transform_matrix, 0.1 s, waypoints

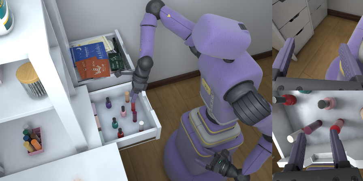R 379 -158 735, 41 24 -88, -19 -92 -34, 36. L 154 143 579, 54 -81 -22, -84 -50 -24, 68. Camera 557 444 1610, -19 -58 -80, -95 32 -1
right matrix: 0.891 -0.188 0.412 0.379 -0.306 -0.921 0.240 -0.158 0.334 -0.340 -0.879 0.735; gripper: 0.036
left matrix: -0.086 -0.835 0.543 0.154 -0.311 -0.496 -0.811 0.143 0.947 -0.239 -0.217 0.579; gripper: 0.068

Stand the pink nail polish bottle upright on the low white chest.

right matrix: 0.899 -0.115 0.423 0.390 -0.193 -0.970 0.148 -0.156 0.393 -0.215 -0.894 0.730; gripper: 0.033
left matrix: -0.087 -0.835 0.543 0.154 -0.310 -0.496 -0.811 0.143 0.947 -0.239 -0.216 0.580
